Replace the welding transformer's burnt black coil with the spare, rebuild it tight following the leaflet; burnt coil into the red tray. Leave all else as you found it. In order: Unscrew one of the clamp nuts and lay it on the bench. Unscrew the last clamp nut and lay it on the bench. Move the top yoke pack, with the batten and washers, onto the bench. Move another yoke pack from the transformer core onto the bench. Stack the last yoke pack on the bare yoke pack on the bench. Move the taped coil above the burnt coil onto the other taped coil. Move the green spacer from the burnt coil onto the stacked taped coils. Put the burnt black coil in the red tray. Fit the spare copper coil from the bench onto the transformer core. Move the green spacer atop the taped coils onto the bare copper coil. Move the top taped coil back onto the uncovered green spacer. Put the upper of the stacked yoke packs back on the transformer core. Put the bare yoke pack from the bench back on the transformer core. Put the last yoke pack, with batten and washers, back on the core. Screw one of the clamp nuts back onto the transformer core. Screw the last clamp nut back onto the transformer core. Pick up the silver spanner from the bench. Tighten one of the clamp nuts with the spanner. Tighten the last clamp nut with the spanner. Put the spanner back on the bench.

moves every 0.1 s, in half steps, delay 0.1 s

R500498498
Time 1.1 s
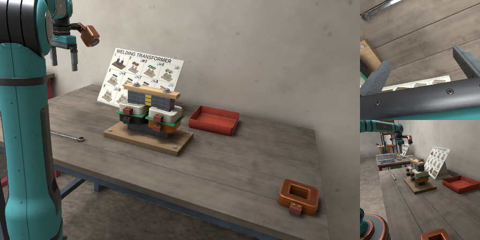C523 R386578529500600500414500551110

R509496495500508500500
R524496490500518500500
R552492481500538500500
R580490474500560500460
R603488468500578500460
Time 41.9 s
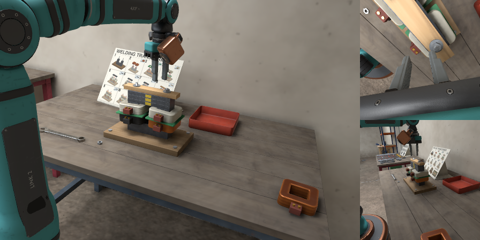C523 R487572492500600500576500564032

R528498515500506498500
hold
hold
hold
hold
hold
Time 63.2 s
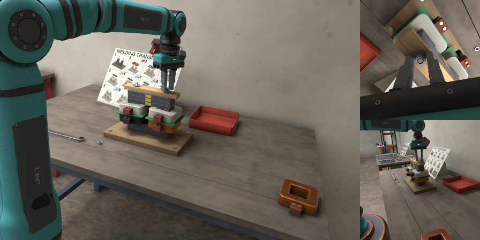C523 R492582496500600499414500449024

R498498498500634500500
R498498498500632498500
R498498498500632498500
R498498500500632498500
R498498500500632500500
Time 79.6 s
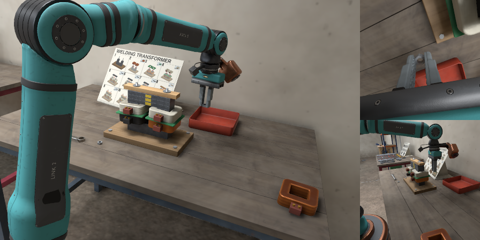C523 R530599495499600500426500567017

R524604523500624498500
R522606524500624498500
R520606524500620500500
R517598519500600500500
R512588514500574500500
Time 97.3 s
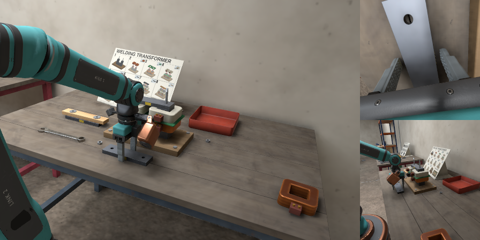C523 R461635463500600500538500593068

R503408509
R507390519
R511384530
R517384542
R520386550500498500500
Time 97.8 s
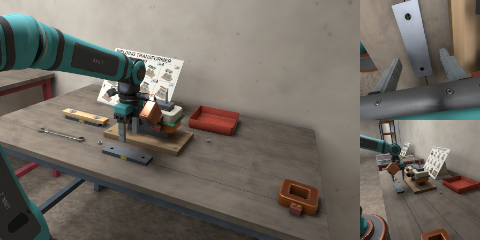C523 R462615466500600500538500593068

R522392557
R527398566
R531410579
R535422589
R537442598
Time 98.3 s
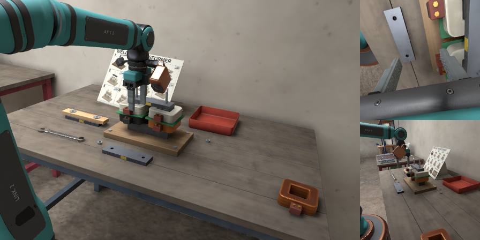C523 R468592479500600500537500593068

R539462600
R535490589502498500500
R528518572
R517550544
R508570522
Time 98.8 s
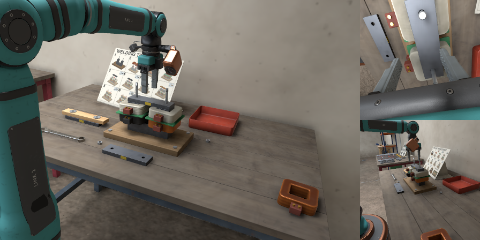C523 R476586501500600500536500593068

R501568504
R500552498
R500526498
R500510498
hold
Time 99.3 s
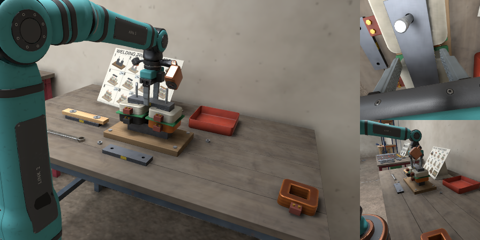C523 R477598502500600500536500593068

hold
R498498498500500500460
R498498500500500500460
R498498500500500500460
R498498498500500500460
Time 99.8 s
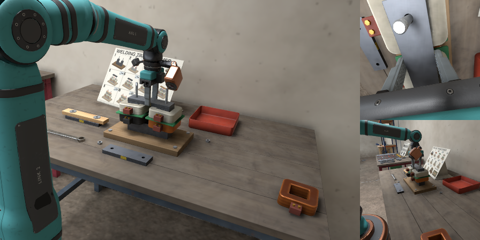C523 R477598502500600500536500593050

R500498498500500500490
R500498498500500500490
R500498498500500500490
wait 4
R498480498
R498458498
R498424498
R498398498
R498380498
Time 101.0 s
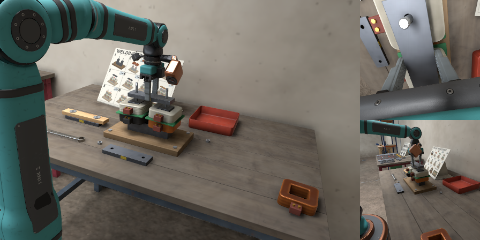C523 R477591502500600500536500593050

R497384493
R490406474
R482442452
R471488426
R465528411
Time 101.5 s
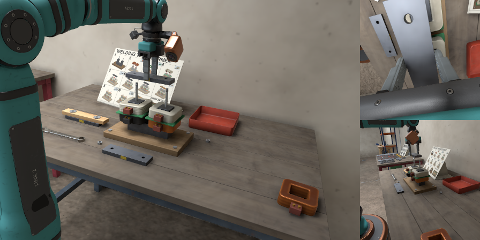C523 R475573497500600500536500593050

R463564408
R467584413500502500500
R471596424
R474602430
R475606437
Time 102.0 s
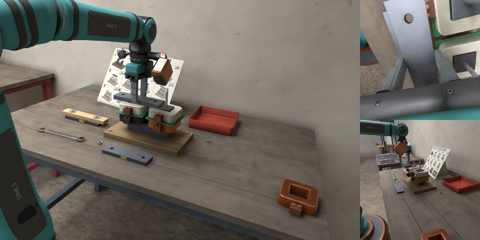C523 R468591478500600501537500593050

R476608439
R476608441
R478608443
R482604454
R488596467
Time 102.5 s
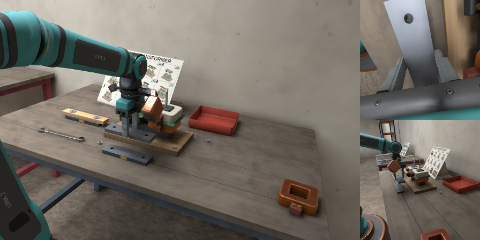C523 R463617466500600500537500593050

R493572483
R495546491
R498518498
R498510498500500500518
hold
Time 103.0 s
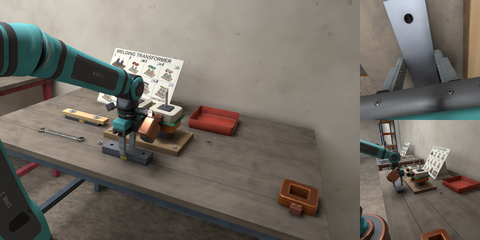C523 R461630463500600500537500593050

hold
hold
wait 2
R500480498
R498458500502498500540
R495424503505488497540
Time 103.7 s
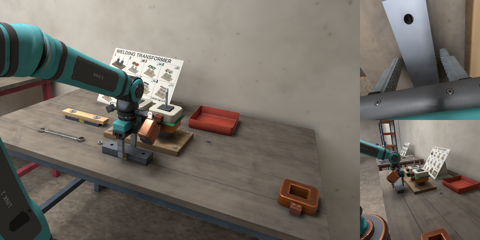C523 R461631462500600500537500593068

R490400508509470494531
R484382522517438485500
R478378535525410476500
R475384550529392464500
R477394563528386458500
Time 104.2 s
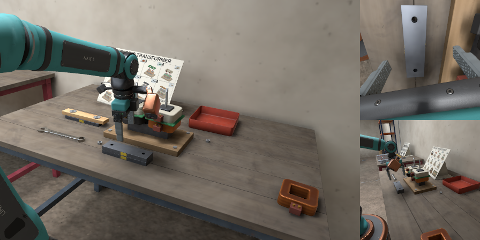C523 R458607467507599513496487599110

R482410578525386452500
R490428594522388445500
R501454612520396443500
R511478624516408444500
R522508626512434455500
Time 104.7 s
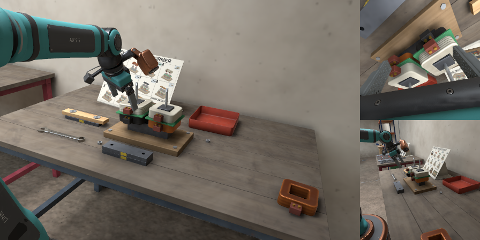C523 R456591484520590539424489564110

R530528617507462471500
R529544588504484489500
R524550559
R515548529
R508544510
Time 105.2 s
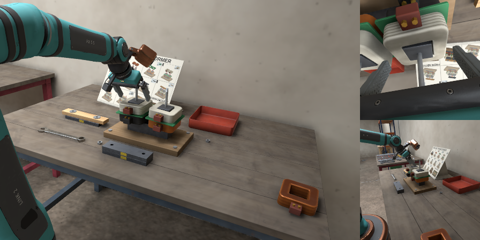C523 R461596507524583550407505536110

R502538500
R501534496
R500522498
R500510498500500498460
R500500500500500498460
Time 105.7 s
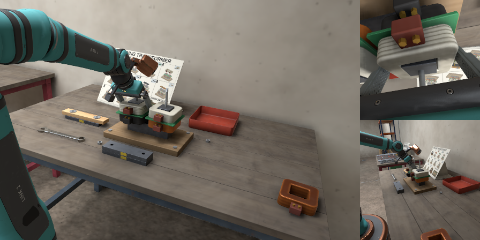C523 R462605508524583551407505536110

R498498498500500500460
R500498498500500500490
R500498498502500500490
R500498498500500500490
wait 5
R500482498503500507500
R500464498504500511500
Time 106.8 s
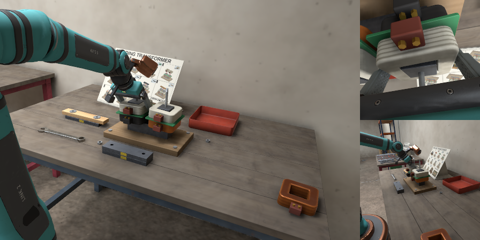C523 R462606509525583551407506536104

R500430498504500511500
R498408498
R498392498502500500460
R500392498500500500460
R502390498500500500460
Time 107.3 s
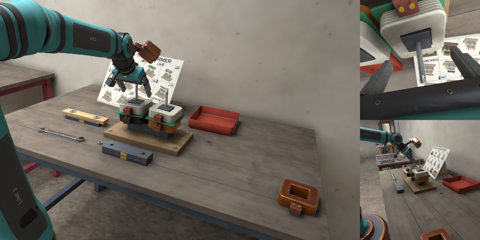C523 R462589509520583553407500536091

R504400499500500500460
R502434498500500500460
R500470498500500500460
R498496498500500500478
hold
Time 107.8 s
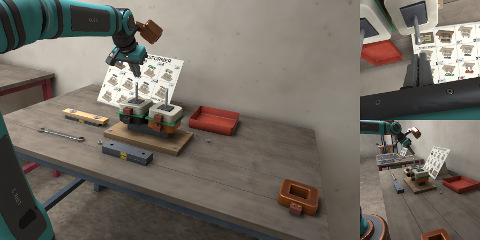C523 R463574509520583552407500536000

R498498498500500500540
R500496498500500500540
R500496498500500500540
R500498498500500500540
R498504498500500500540
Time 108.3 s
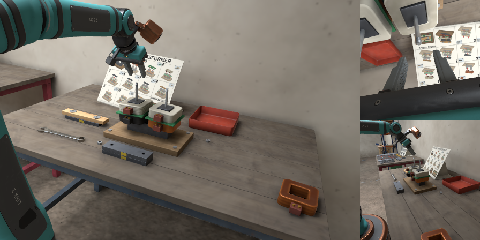C523 R463573508520583552407500536066

R498518500500500498540
R498540500499500496524
R496566499499500492500
R496584497497500491500
R494592497499500494500
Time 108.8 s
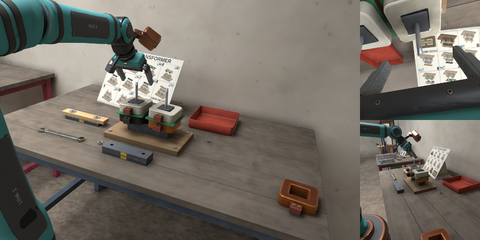C523 R463582509523582552407503536110

R494586499499500496500
R496574499
R498558498
R501546496
R501538496
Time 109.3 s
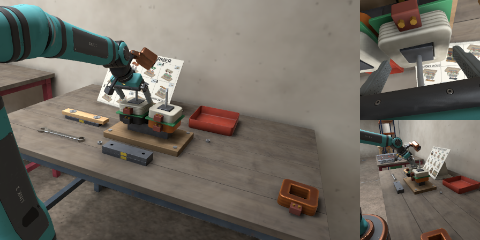C523 R462600509525582551407506536110

R502532498
R500524498
R500514498
hold
hold
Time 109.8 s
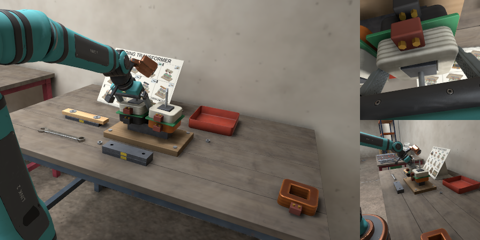C523 R462606509525582551407506536110

R500498498500500500460
R500498498500500500460
R500498498500500500460
R500498498500500500490
R500498498500500500490
R500498498500500500490
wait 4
R498490498502500502500
R498482498503500507500
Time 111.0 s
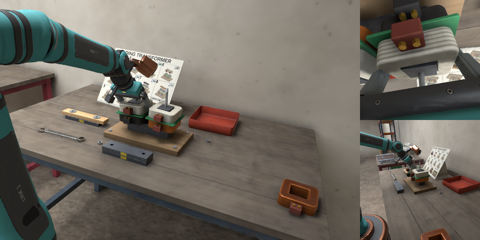C523 R462606509525582551407506536104

R498476498505500509500
R500474498505500509500
R498480498
R498484498
hold
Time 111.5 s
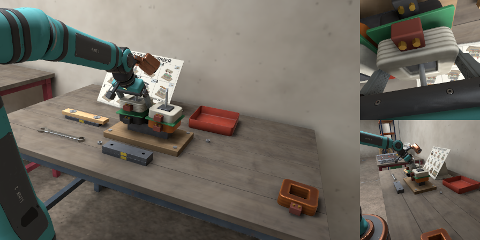C523 R462602509520583553407500536104

hold
hold
R501480496
R501462496
R501434496
R500412498
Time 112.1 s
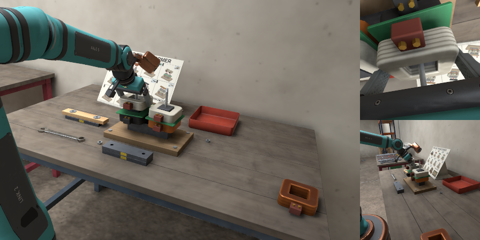C523 R462599508520583553407500536104

R498398498
R500392498
R505394497
R513402494
R537426484
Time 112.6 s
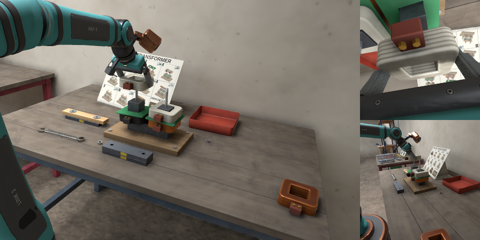C523 R462579508520583553407500536104

R564454473
R592478461
R607490456
R610500454
R599512459
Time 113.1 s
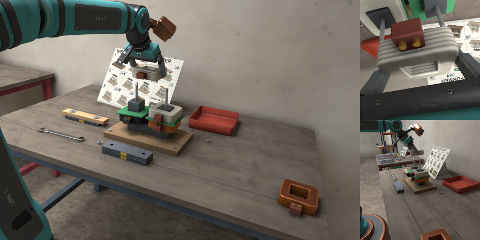C523 R480569502520582553407499536104

R568536469
R540562483502502500500
R516586491502502502500
R503594496501500504500
R499590496501500504500
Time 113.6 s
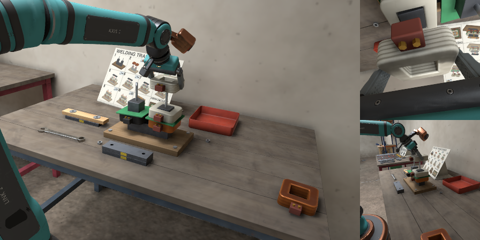C523 R492580497520582553407498537104

R496576497501500504500
R499554496
R498534498502500502500
R498516498502500502500
R498506498502500502510
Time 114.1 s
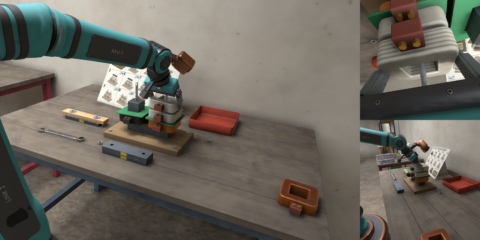C523 R492596497517582554407495537104

hold
hold
hold
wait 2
R498480500
R498462498
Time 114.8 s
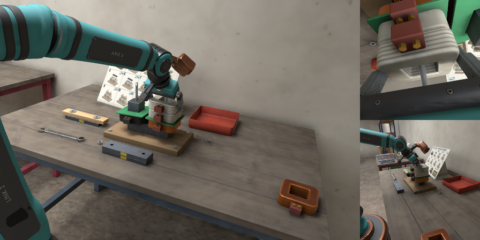C523 R492597497516582554407494537110

R496444489
R490440476
R476442453501498496500
R461446436502496490500
R441462445503494474500
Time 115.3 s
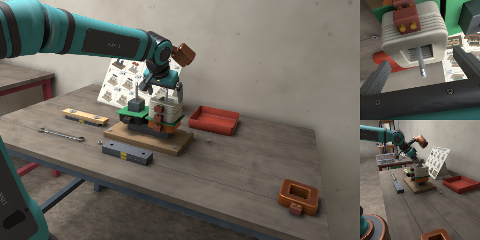C523 R490587493517582554407495536110

R428476469503490458500
R426494495501488447500
R431506510500488445500
R434512515498490445500
R436518517496490444500
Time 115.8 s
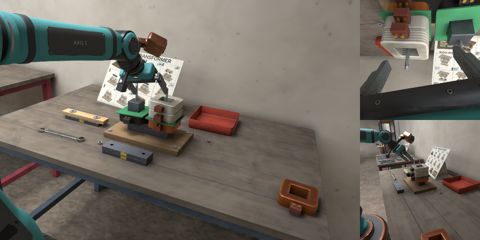C523 R475583487539572557408527529110

R438524515494492444500
R442528516494492444500
R442532516492494444500
R440536516488496439500
R438542515487498437500
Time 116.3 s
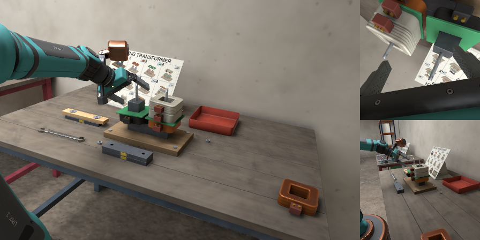C523 R462588491561554557425562522110

R432550516484500432460
R426560515479504425460
R422566517473510422460
R422566517471516424460
R436558515475518435460
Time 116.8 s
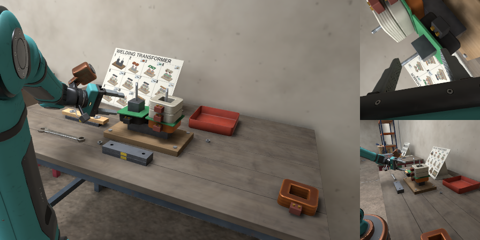C523 R447600494583522551468594511065

R463546516478516449481
R497530516486512465500
R527514517491508482500
R542504516
R542496514
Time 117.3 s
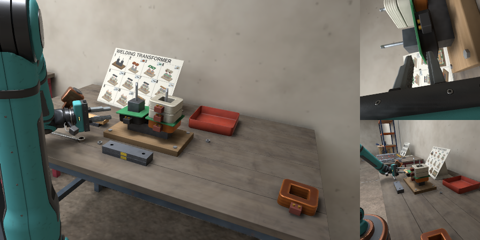C523 R441610499591496541505600498024

R531496510500502500500
hold
R506498501500500500476
hold
hold
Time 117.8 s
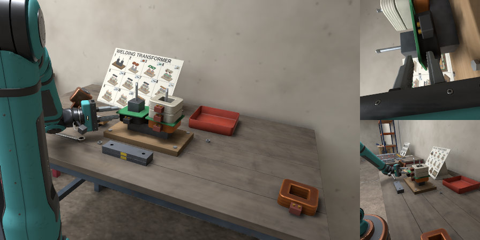C523 R446610501592496540505600498021

hold
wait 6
R500486498501500504500
R498472498505500509500
R498446498505500509500
R500424498
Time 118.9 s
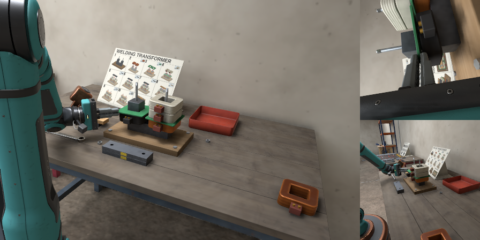C523 R446607501592499540502600499005

R500402498
R500390498
R501384496
R503386496
R511398494
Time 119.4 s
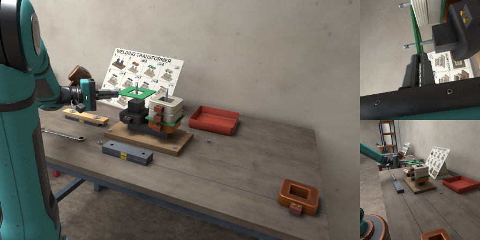C523 R446586501592500540500600499005

R522416488
R548448472
R572472458
R597490446
R605496444
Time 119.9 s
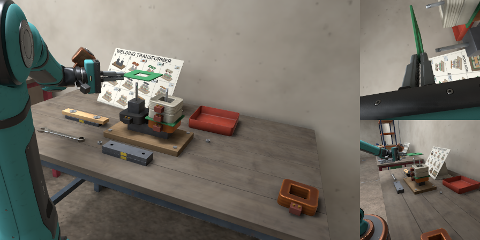C523 R455572496592500540501600499005

R604502443
R592508449502500502500
R567530463501500504500
R541554477503500507500
R516576491503500507500
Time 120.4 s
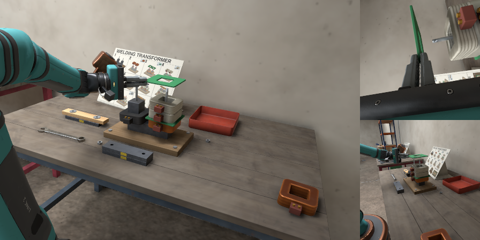C523 R476575486591501541499600500005

R505580495503500507500
R500566498
R498544498
R498522498
R498508498502500500519
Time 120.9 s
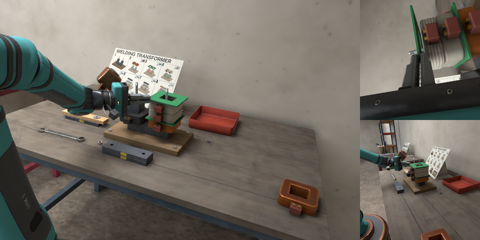C523 R477589485591504541496600501005

hold
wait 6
R498498500
hold
hold
hold
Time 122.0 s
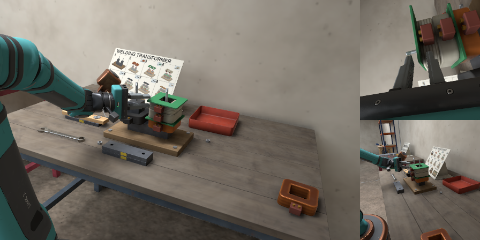C523 R477590485591503541495600502024

R485496491
R470494485500500502540
R453490477503498509540
R449482479507496517540
R458466486514492537540
